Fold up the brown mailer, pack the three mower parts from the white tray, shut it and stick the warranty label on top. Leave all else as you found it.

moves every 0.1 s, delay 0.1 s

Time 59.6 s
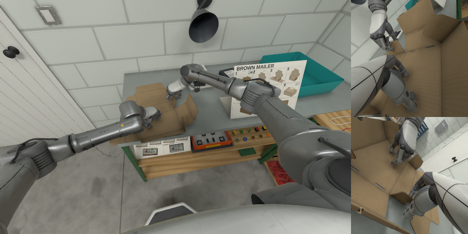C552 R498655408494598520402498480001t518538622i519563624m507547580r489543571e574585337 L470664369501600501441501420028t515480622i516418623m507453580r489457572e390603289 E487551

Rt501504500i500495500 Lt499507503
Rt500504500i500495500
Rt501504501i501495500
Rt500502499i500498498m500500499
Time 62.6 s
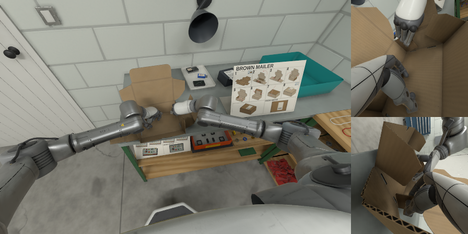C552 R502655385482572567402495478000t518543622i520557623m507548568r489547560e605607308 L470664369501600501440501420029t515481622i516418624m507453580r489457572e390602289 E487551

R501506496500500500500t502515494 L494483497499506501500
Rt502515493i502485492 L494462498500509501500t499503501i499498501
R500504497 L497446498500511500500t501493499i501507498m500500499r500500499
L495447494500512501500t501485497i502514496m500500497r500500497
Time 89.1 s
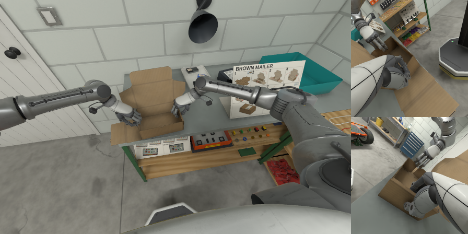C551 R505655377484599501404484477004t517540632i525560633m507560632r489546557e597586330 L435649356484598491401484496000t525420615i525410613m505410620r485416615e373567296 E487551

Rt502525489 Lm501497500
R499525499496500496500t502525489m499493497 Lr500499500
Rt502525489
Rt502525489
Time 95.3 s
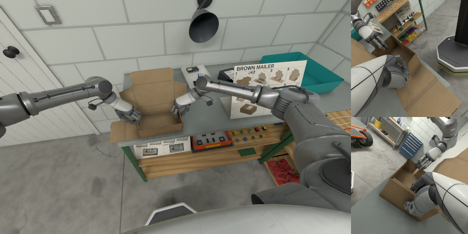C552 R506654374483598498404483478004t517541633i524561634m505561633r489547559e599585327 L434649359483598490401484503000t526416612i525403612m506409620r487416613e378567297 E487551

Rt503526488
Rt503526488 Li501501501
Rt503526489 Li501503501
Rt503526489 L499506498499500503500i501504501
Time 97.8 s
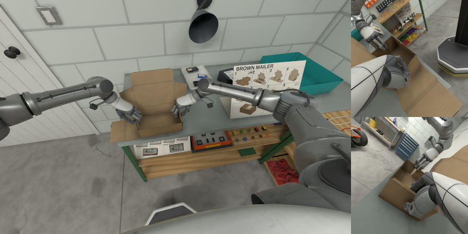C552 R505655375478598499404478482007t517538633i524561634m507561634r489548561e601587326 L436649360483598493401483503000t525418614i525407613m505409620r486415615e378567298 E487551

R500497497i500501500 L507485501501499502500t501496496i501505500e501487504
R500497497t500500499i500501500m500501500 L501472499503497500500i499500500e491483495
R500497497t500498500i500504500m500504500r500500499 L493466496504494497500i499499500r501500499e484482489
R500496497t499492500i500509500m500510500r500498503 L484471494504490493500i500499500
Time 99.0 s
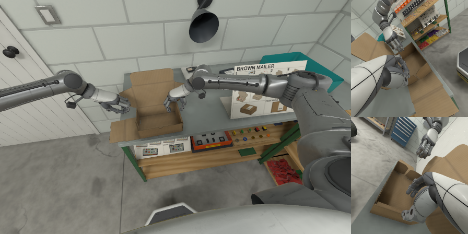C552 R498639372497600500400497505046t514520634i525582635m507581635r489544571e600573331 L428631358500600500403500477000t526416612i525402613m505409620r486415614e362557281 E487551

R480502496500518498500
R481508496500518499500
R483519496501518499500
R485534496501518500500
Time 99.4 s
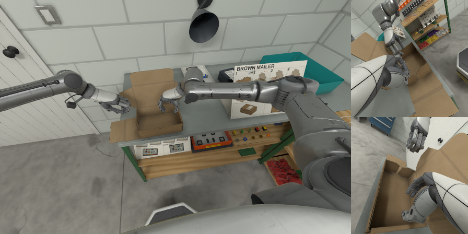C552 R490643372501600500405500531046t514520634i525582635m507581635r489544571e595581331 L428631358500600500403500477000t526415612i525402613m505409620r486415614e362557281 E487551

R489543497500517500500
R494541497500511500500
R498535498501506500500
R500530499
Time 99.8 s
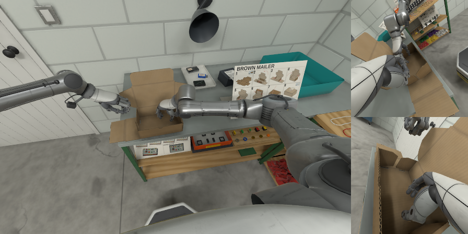C552 R487661371501600500412501548046t514520634i525582635m507582635r489544571e590596326 L428631358500600500403500477000t526415612i525402613m505409620r486415614e362557281 E487551

R500524499
R502516499
Ri501501501m499501501
R503516499t500502500m499500500
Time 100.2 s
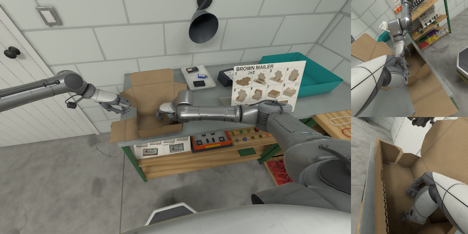C552 R486662373501600501412500548047t513518634i525580635m507581635r489544571e588598327 L428631359500600501403500477000t526415612i525402613m505409620r486415614e362558283 E487551

Rt500507500i500499501m500498500r500500498
Rt501511499i500498500m500497499r500500497
Rt501511499r500500497
Rt501509499m500499500r500500497 L501500502
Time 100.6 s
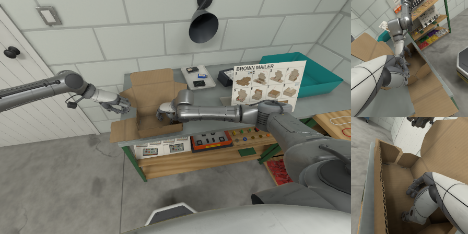C552 R486662372500600500412500548045t513518634i525580635m507578634r489544569e588598327 L428631359500600500403500477000t526415612i525402613m505409620r486415614e362558282 E487551

Rt501508499i500498500r500500497 Li500502500
Rt500507500m500501501r500500497 Lt501497497
Ri500499500r500501497 Lt501497498
Rt500507500
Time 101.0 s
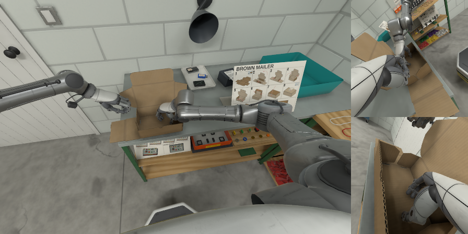C552 R486662372500600500412500548045t513518634i525580635m507578635r489544564e588598327 L428631359500600500403500477000t526415613i525402613m505409620r486415614e362558283 E487551

Rt500506500 Lt500501501
Lt500502501i500500504m500502500r500501500
Rr500500501 Lt495522514i497494514m500510496r500508498
Lt489554523i496482518m500531484r501522490
Lt485583517i493483512m501536472r502534474
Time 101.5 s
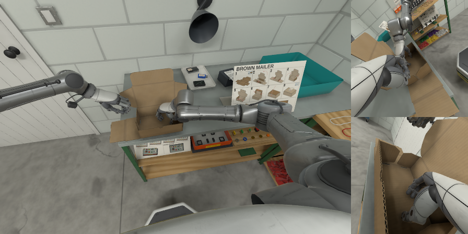C552 R486662372501600500412500548045t513518634i525580634m507578635r489545565e588598327 L428631359500600500403500477014t521438628i523392628m505424614r486425611e362558283 E487551

Lt488567507i494493505m501528471r503531464
Lt493546495m501512481r502517471
Lt497520496
Lt499508498i500502501m500502494r501501494
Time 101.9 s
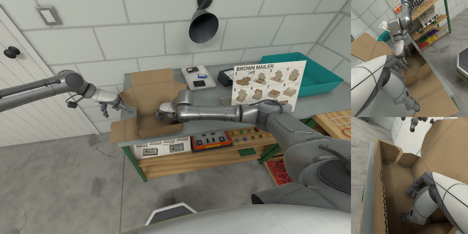C552 R486662372501600500412500548045t513518634i525580634m507578635r489545565e588598327 L428631359500600500403500477074t509508633i517384633m506451585r489456575e362558283 E487551

L500500501t500499501i500502501
L491513501501497496500t501492502i499505502
L479530500503493491500t502489501i500508502
L471542499504490489500t502488500i500510501
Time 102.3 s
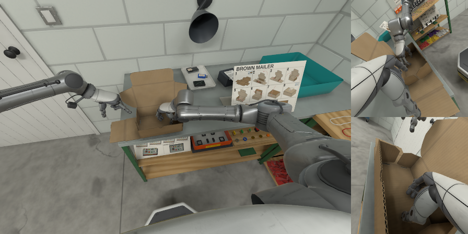C552 R486662372501600500412500548045t513518634i525580634m507579635r489545565e587598327 L425634359504600502403504474069t509507634i516389635m506453581r490456572e360563279 E487551

L469545499504490488500t502491500i500511501e494535478
Re500505497 L470545499504490488500t502491498i500510500
L471543499505490488500t502491495i500511497
L479531499504492492500t503490492i500510494
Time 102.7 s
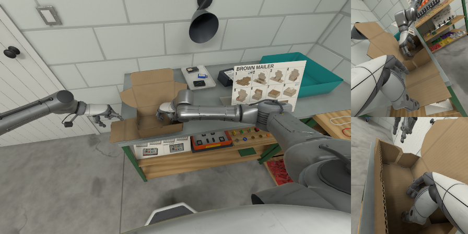C552 R486662372501600500412500548045t513518634i525580634m507578635r489545565e588597327 L412655359524597511412526460045t512491632i517406635m506453581r490456572e359579269 E487551

L491514500t503490491i500509491
L500502501t501496495i500507492
L502499501500500500500t501497497
Lt500499498i500503497
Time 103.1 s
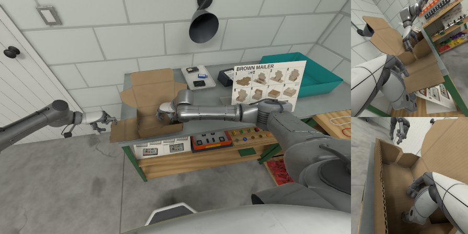C552 R486662372501600500412500548045t513518634i525580634m507578635r489545565e588597327 L409659359526596513414529457031t514482624i517417625m506453581r490456572e359582267 E487551

hold
Lt500499501i499500500
L501500500t500502503i500501500
L503505501t500499500i500501500
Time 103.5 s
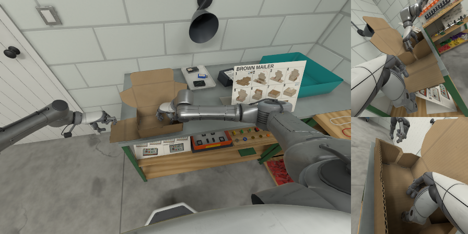C552 R486662372501600500412500548045t513517634i525580634m507578635r489545565e588597327 L410659359526596513414529457030t514481623i516418624m506453581r490456572e359582267 E487551

L505512501t500496499i501504499m500500499r500500499
L508514502t500500499i500500499r500501500
L510511502500501500500t500500499i500499500
L511506502
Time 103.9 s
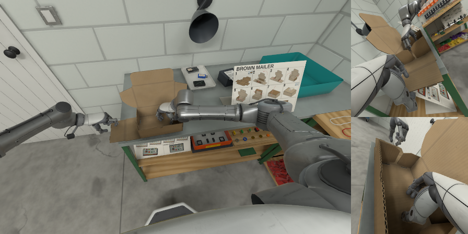C552 R486662372501600500412500548045t513517634i525580634m507578635r489545565e588597327 L412664360527596513414529458028t514481623i517419623m506453580r490457572e361586269 E487551

L510502502
L508500502
Lt500499500
hold
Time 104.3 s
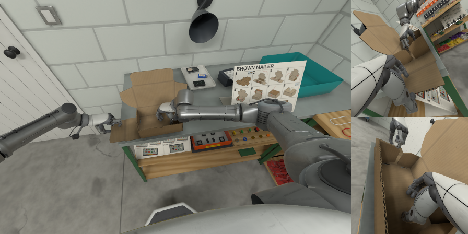C552 R486662372501600500412500548045t513517634i525580634m507578635r489545565e588597327 L415664360526596513414529458031t514483622i517419623m506453580r490457572e362587270 E487551

Lt501497500
L502500501t501496500
L502496501
L503489501t501495500e497490502
L503485501e495486502
L504483501t501494499e496489502
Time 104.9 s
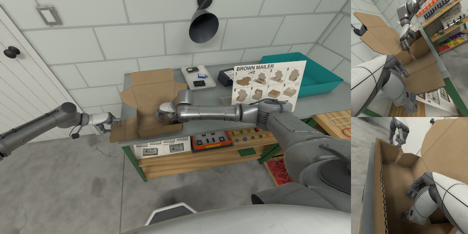C552 R486662372501600500412501548045t513517634i525580634m507578635r489545565e588597327 L415661360526596513414529458031t514483623i517419623m506453580r490457572e361583270 E487551

L507482502
L511481503t501493499
L515480504
L518481504
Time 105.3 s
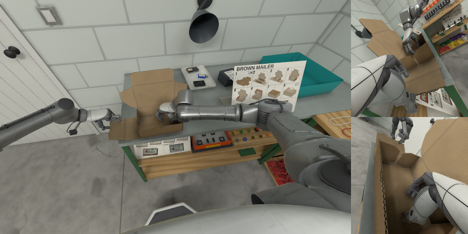C552 R486662373501600501412501548045t513517634i525580634m507578635r489545565e588597327 L418654361526596513414529458031t514483622i517419623m506453580r490457572e359578270 E487551

L522483505t502492499
L524486506t502491499
L526491506
L527496506
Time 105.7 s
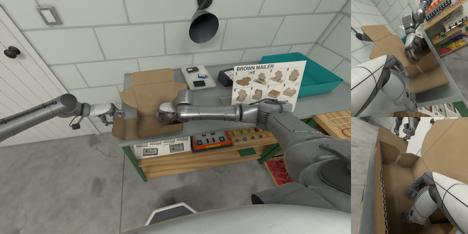C551 R486662373501600501412500548045t513517634i525580634m507578635r489545565e588597328 L426646363526596513414529458027t515479621i517419623m506453580r490457572e360575274 E487551

L527501506t501496501e508498514
L526505505t500499502
L520509504500500500500t500500501
L514515503t500501501
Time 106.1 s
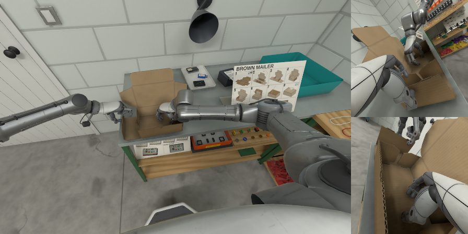C552 R486662372501600500412500548045t513518634i525580634m507578635r489545565e588597327 L436647364526596512414529458024t515476622i517419623m506453580r490457572e363575279 E487551

L507512502t500501500
Lt500502500
Lt500502500
Lt500502500
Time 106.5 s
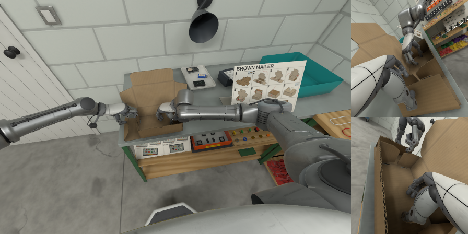C552 R486662372501600500412500548045t513518634i525580634m507578635r489545565e588597327 L438651365526596512414529458026t515478622i517419623m506453580r490457572e365577280 E487551

Lt500502500
hold
Lt500501500
Li500501500
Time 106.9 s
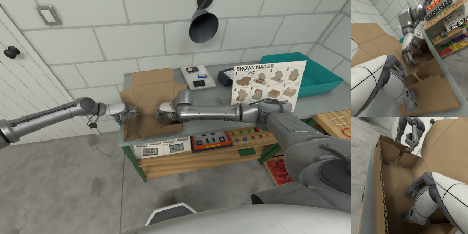C552 R486662372501600500412500548045t513518634i525580634m507578635r489545565e588597327 L438651365526596512414529458029t515481622i517419623m506453580r490457572e364577280 E487551

L499501500499501501500i500505500
L497501499499502503500
L496501499498502504500i501505500
L496501499498502504500i501505500
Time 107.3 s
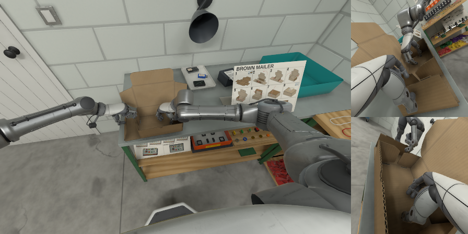C552 R486662372501600500412500548045t513518634i525580634m507578635r489545565e588597327 L437651364524597511412526459027t514481622i517423624m506453580r490457572e365575281 E487551

L496501499498503504500i501505500
L496500499499503504500i500505500
L496501499499502504500i500505500
L496501499498502505500i500505500
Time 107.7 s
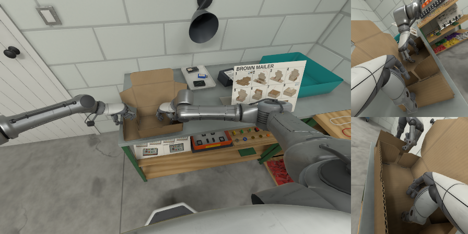C552 R486662372501600500412500548045t513518634i525580634m507578635r489545565e588597327 L435651364518598508410520462024t514482622i518429624m506453580r490457572e365573282 E487551

L496501499498503505500i501505500m500500501
L496500499498503504500i501505500
L496501499498502504500i500505500
L496501499498502504500i500505500
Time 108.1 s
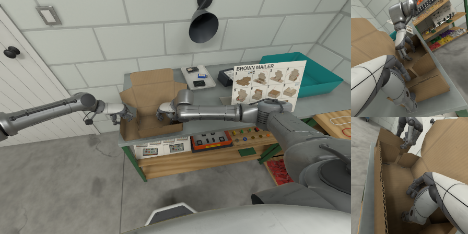C552 R486662372501600500412500548045t513518634i525580634m507578635r489545565e588597327 L432652363511599504407512465021t514481622i519435624m506453580r490457572e365571283 E487551

L496500499498503504500i500505500
L496500498498503504500i501506500
L496501498498503504500i501506500
L496501499498502504500i501506499
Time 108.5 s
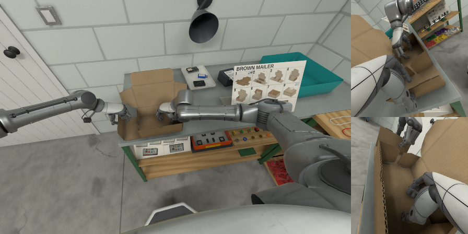C552 R486662372501600500412500548045t513518634i525580634m507578635r489545565e588597327 L430652362506600501405506469018t514481622i519441624m506453580r490457572e366569285 E487551

L498500500499501503500t500494499i500504497m500500499r500500499
Lt501487498i502508494m500500497r500500497
L500500500t502480495i503513490m500500496r500500497
Lt501481495i503513491m500500496r500500497
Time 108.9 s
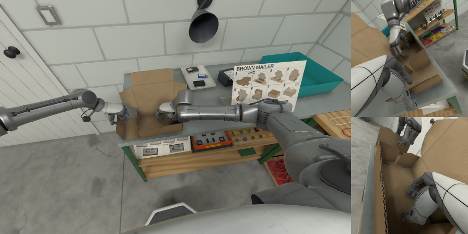C552 R486662372501600500412500548045t513518634i525580634m507578635r489545565e588597327 L429652361503600501405503470006t516473621i521449620m506453578r490457570e366569285 E487551

Lt501484496i502512494m500500497r500500497
Lt501483496i503513494m500500497r500500497
L502495500t501483496i503513493m500500497r500500497e500495502
L503484501500501498500t501481494i503513491m500500497r500500497e498491500
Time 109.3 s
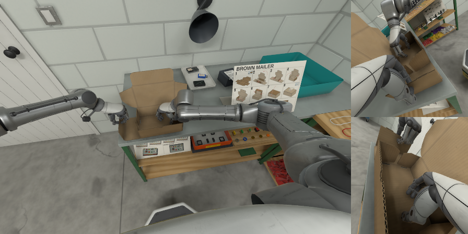C552 R486662372501600500412500548045t513518634i525580634m507578635r489545565e588597327 L429651361503600501405503470000t517467621i521453619m507453573r490457565e366568285 E487551

L506474502t501481493i503514490m500500497r500499497e497488499
L511470503500500500500t501481493m500500497r500499497e500484504
L517472504499500503500t501481493i503514489m500499497e505480511
L522475505498500506500t501481493r499499498
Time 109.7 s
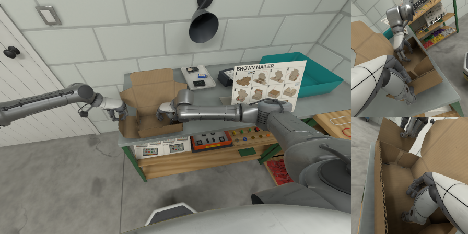C552 R486662372501600501412500548045t513518634i525580634m507578635r489545565e588597327 L434640362504600500404503471000t517466622i521453620m507453569r490456562e366561287 E487551

L527479506497500509500t501481493m500499498
L530484507497500511500t501482493i503515488r500498499
L532488507496500513500t501482493
L533491508496500514500t501482493
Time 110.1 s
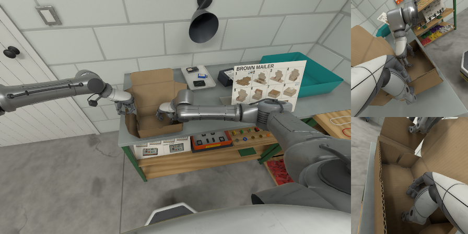C552 R486662372501600500412500548045t513517634i525580634m507578635r489545565e588597327 L445634364488599496405487471000t517466622i521453620m507452568r489454560e375553297 E487551

L524494506497500510500t501482493
L501496500501500499500t501482493e499497499
L480499496504500489500t501482492e477506480
L470501493505500485500t501482492
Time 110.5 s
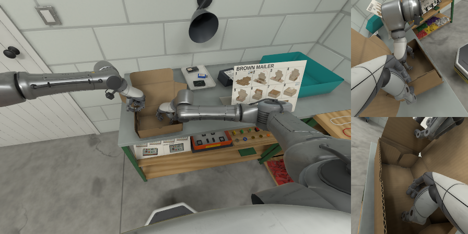C552 R485663372500600500412500548045t513518634i525580634m507578635r489545565e587598326 L448633365484599495406483471000t517466622i521453620m507452567r489454560e375553298 E487551

L470504493504500485500t501482492
L473506494504500485500t501482493i504516487
L478506496504500488500t501482493
L487504498t501482493
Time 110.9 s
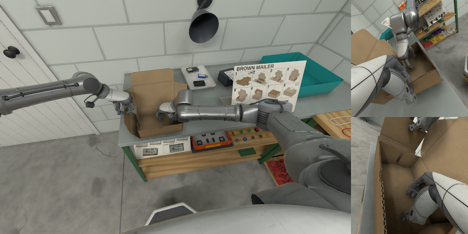C552 R486662372501600500412500548045t513518634i525580634m507578635r489545565e588597327 L437635363508600502405509471000t517466622i521453620m507452567r489454560e365561286 E487551

Lt501482492
Lt501482492
L500499501500500500500t501482492
Lt501482493
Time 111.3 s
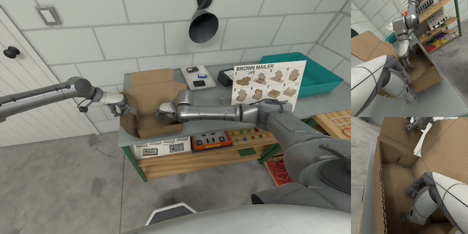C552 R486662372501600500412500548045t513518634i525580634m507578635r489545565e588597327 L436636363510599503405511471000t517467622i521453620m507452567r489454560e364562285 E487551

Lt501482493
Lt501482493
Lt500489496i502510493
Lt500498499i500502499
Lt500501500i500499500
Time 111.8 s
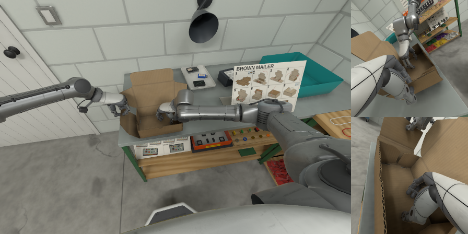C552 R486662372501600500412500548045t513518634i525580634m507578635r489545565e588597327 L436636363510599503405511471000t517467622i521453621m507452567r489454560e364562285 E487551

Li500499500
Lt500501500i500499500
L501501500
Lt499504500i499497501
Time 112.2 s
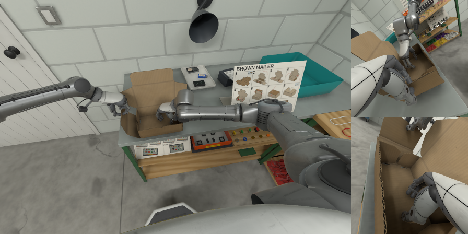C552 R486662372501600500412500548045t513518634i525580634m507578635r489545565e588597327 L435636363510599503405510471001t516469623i521451621m507452567r489454560e365562285 E487551

Lt499508499i498487502m500500502r500502504
Lt498510500i497481502m500501508r500501506
Lt498510501i497481501m500501506r500501506
Li498486501m500503505r500501506
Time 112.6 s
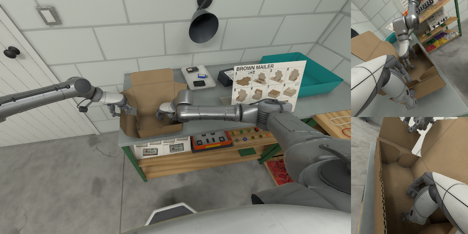C552 R486662372501600500412500548045t513518634i525580634m507578635r489545565e588597327 L436636363510599503405510471022t515480623i518430623m507453574r489455567e365562285 E487551

Lm500502504r500501505
L500496500t500500499m500500506
L499486500500500499500t500499499
L499476500500500498500t500498499i500499500e496488497
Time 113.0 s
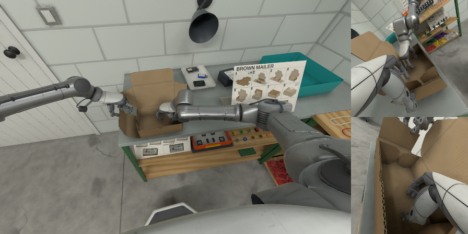C552 R486662372501600500412500548045t513518634i525580634m507578635r489545565e588597327 L435633363510599503405511471025t514481623i517425624m507454580r489456571e364560285 E487551

L499473500500500498500t500498500e496486497
L499478500500500498500t500498500e496490496
L500488501t500497500
Lt501497500
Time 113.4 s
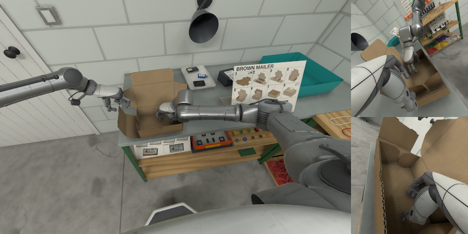C552 R486662372501600501412500548045t513518634i525580634m507578635r489545565e588597327 L435624363513599504405514471024t515479622i517424624m507453580r489456571e362556283 E487551

Lt501497500
Lt501497500
hold
hold
Lt500499500
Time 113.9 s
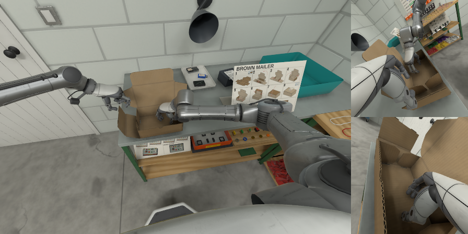C552 R486662372501600500412500548045t513518634i525580634m507578635r489545565e588597327 L435624363513599503405514471020t515475622i517424624m507453580r489456571e362556283 E487551

L500501501
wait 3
Lt500501502i500497503m500500503
Lt498509508i501487509m499498518
Lt495523512i504474512m498478542
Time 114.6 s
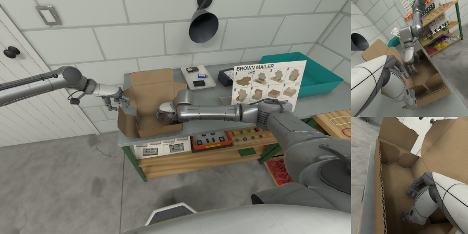C552 R486662372501600500412500548045t513518634i525580634m507578635r489545565e588597327 L435624363513599503405514471024t515477626i517419629m507454587r489456571e362556283 E487551

Lt494530508i506472507m499453547
Lt496525502i506480501m501440532
Li505491499m502462512
Li503497499m501479501
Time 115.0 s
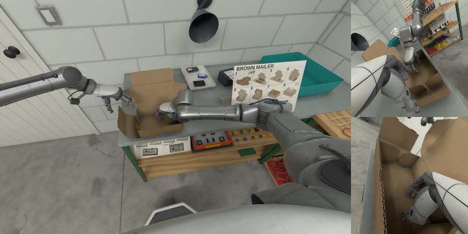C552 R486662372501600500412500548045t513518634i525580634m507578635r489545565e588597327 L435624363513599503405513471100t509508634i524388635m506396635r489456571e362556283 E487551

Lm500492500
L500500500t500498501i500499500m500501500
L489500494502500496500t501494500i500500499m500508500
L476501488504502490500t501491500i500504499m500512500
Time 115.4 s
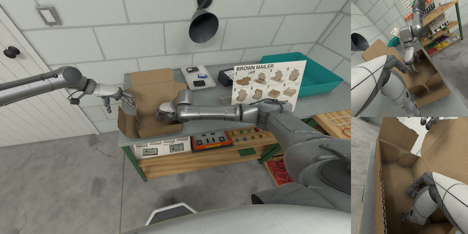C552 R486662372501600500412500548045t513518634i525580634m507578635r489545565e588597327 L434624362514599504405514471101t509508634i525390636m506391635r489456571e361557281 E487551

L467506486504503487500t501491500i500508500m500511500
L466512488504503486500i500509500m500511500
L467518491504503486500t501496499i500510500m500510500e495530480
L468521493503502486500t501494500i500511500m500511500e499529485
